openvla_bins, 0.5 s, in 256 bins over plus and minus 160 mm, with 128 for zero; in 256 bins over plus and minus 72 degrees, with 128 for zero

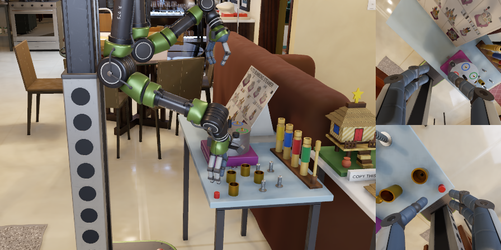R 104 173 1474, -4 95 31, -41 27 -87, 41, tips 0 -30 145, 12 28 146, -12 28 147. L 128 -276 1877, -1 94 34, 76 24 -61, 36, tips 0 27 145, 12 -26 147, -12 -26 147. Base. Camera 1501, 1 -94 -34

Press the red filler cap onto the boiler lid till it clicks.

127 138 128 128 129 128 83 128 128 128 128 128 128 128 128 128 128 128 128 128 128 128 74 128 128 128 128 128 128 128 128 128 128 128 128
